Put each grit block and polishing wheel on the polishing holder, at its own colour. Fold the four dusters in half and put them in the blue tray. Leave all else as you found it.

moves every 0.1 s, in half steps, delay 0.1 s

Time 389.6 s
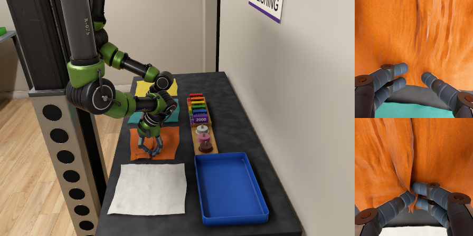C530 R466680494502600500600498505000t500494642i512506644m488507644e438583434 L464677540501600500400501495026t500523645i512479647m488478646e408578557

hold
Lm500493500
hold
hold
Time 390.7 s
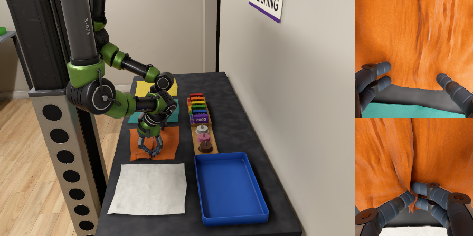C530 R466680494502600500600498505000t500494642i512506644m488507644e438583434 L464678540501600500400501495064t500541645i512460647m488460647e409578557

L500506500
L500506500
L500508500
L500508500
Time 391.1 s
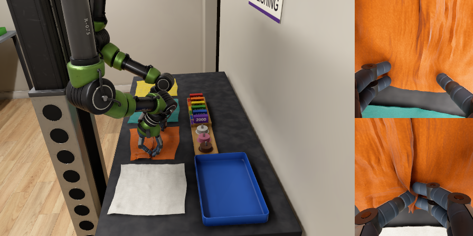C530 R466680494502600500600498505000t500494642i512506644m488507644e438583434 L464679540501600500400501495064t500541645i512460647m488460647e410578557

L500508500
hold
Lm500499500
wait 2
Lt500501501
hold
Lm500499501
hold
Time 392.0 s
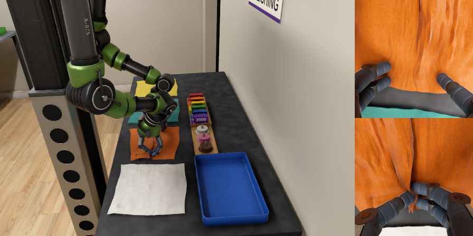C530 R466680494502600500600498505000t500494642i512506644m488507644e438583434 L464679540501600500400501495064t500541646i512460646m488460646e410578556

hold
L498504500t500495500i500505500m500505500
hold
hold
Lt500495500i500505500
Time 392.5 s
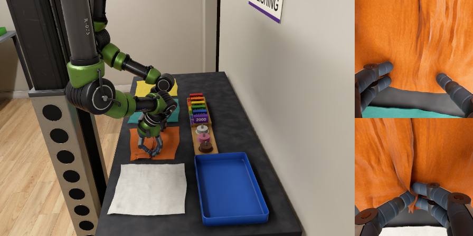C530 R466680494502600500600498505000t500494642i512506644m488507644e438583434 L464679540501600500400501495061t500540646i512463647m488461647e410578557

Lt500499500i500505500m500505500
Li500505500
Li500505500m500500501
L500506500t500499500i500505500m500499500
Lt500499500i500505500
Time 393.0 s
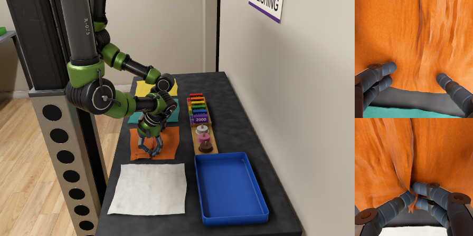C530 R466680494502600500600498505000t500494642i512506644m488507644e438583434 L464679540501600500400501495059t500541645i512468647m488462647e410578557

L500504500i500505500
Li500505500
hold
Lt500499500i500506500
L498506500
Lt500499500
Lt500490499i500508498m500507499
L498504500t500478496i500516495m500516497
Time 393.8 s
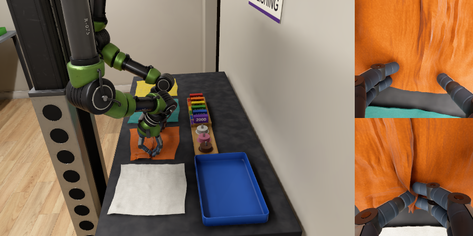C530 R466680494502600500600498505000t500494642i512506644m488507644e438583434 L465679540502600500400501495058t500542645i512471647m488462646e410578557

Lt500467491i500525492m500525495
Lt500469490i500523492m500523494
L500502500t500478492i500520494m500520495
L500502498t500487496i500515496m500515496
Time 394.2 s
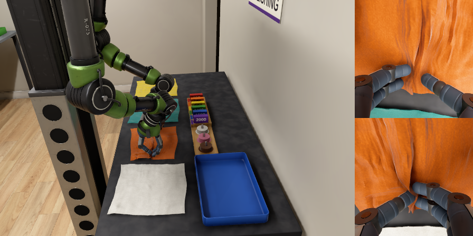C530 R466680494502600500600498505000t500494642i512506644m488507644e438583434 L464680540501600500400501495004t500511637i512494640m488485641e410578557

L500504498t500491499i500512498m500511498
Lt500490498i500513497m500510498
L498506500t500489497i500513496m500510498
Lt500487495i500514495m500511497
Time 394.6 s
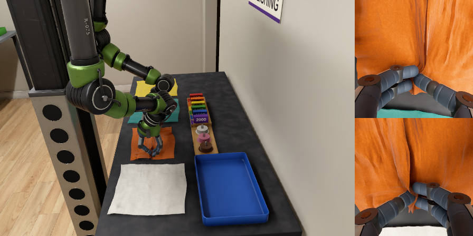C530 R466680494502600500600498505000t500494642i512506644m488507644e438583434 L464680540501600500400501495000t500508639i512498642m488492642e410578557

Lt500486494i500515494m500511496
Lt500485493m500512495
Li500516493
R498500498 L500506502t500484493
R498486498500500496500 L498494502500500494500
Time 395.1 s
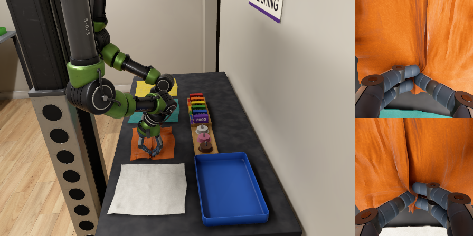C530 R466680494502600500600498505000t500494642i512506644m488507644e438583434 L464680539501600500400501495000t500509640i512499643m488494643e410578557

R498466498501500490500 L498474502501500488500t500483492i500516492m500512495
R498440500501500480500 L496448502501500480500
R496418500502500474500 L494420502504502474500t500484492i500517491m500512494
R496404500502500470500 L494404500502502470500i500516492m500510496
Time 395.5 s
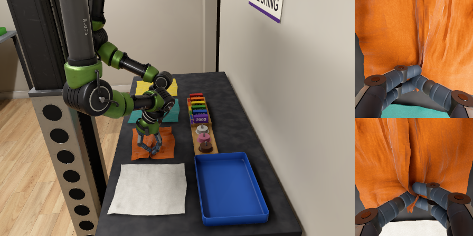C530 R466674494508600500600492505000t500494642i512506644m488507645e434582427 L465675540508600500400508495000t500503638i512502643m488498641e402575560

R496398498502500468500 L494398498502500468500
R498406496502500472500 L496406496502500472500t500508507i500498504m500495505
R500436496501500480500 L498438498501500480500i500493504m500496505
L500470498t500506506i500494503m500497504
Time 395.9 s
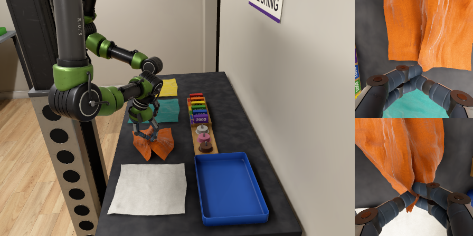C530 R466659493524597501597476505000t500494642i512506644m488507645e432580419 L464660540523597501403524496000t500504640i512502644m488498643e393570567

Lt500501502i500495500m500501501
Lt500497501m500502500
Lt500496498i500502498m500503498
Lt500486493i500511495m500511495
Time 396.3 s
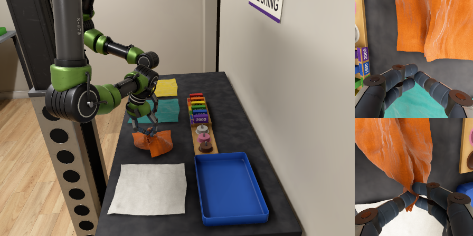C530 R466655493528596501596472505000t500494642i512506644m488507645e432580417 L464656539528596501404528496000t500508645i512496646m488496646e391568570

Lt500478486i500519490m500519490
Lt500478487i500518490
Lt500486492i500512494m500512494
Lt500493497i500506497m500505498
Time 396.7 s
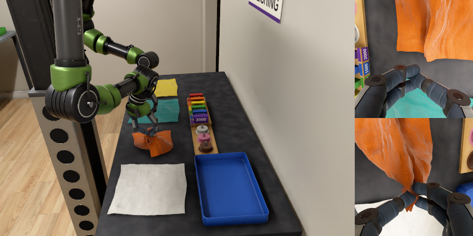C530 R466655493528596501596472505000t500494642i512506644m488507645e432580417 L464656539528596501404528496000t500503642i512500645m488500644e391568570

Lt500500499i500501500m500501500
Lt500504501i500498501m500497501
hold
hold
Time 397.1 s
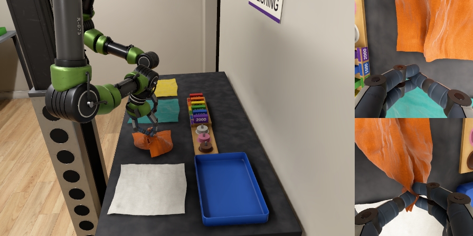C530 R466655493528596501596472505000t500494642i512506644m488507645e432580417 L464656539528596501404528496000t500506643i512498646m488498645e391568570

Li500499500
hold
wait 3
L500506500500500502500i500499500
L500512500500500504500t500509502i500490502m500490502
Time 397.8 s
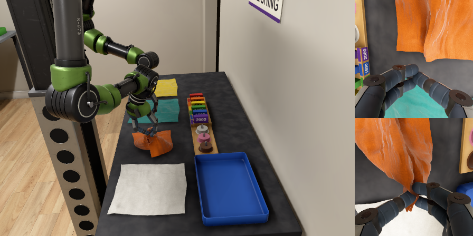C530 R466655493528596501596472505000t500494642i512506644m488507645e432580417 L464657539528596501404528496000t500507644i512498646m488497646e391568570

L502522500499500508500t500521502i500479501m500482501
L502528498499500510500t500526502i500475501m500471501
L502534498499500512500t500521501i500477500
L500536496499500514500t500512500i500484500
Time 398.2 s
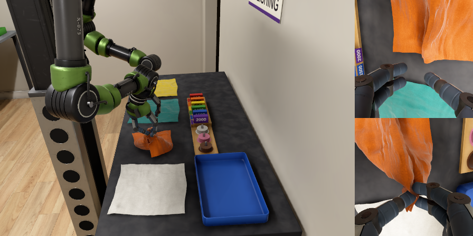C530 R466655493528596501596472505000t500494642i512506644m488507645e432580417 L464661539523597501403523496039t500530646i512475647m488473647e394570566

L501534492499500514500m500493499
L497532486499500514500
L496526478499500512500
L494520471499500512500
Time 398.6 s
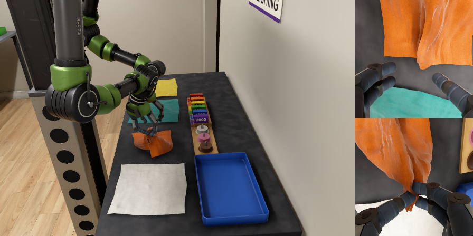C530 R466655493528596501596472505000t500494642i512506644m488507645e432580417 L464666537515599500401515495052t500535646i512466647m488467646e399573565

L494516468499500510500
L494516468499500510500
L494522473499500510500
L495526480499500512500
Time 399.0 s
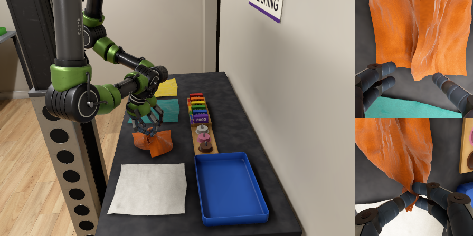C530 R466655493528596501596472505000t500494642i512506644m488507645e432580417 L463670532509600500401509496052t500535646i512466647m488466646e405575566

L497532488499500512500
L499534492499500510500
L500532496499500508500
L500528500499500508500
